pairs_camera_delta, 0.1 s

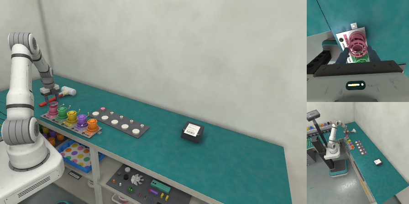R -707 3 1351, -6 87 48, 57 -37 74, 59. Base. Camera 807, 7 -87 -48

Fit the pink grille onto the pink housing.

position x=-6 y=+3 z=+4 rotation rx=+0.4 ry=-0.9 rz=+0.1 grip=-10 | base forward=+0 left=+0 turn_left=+0.0
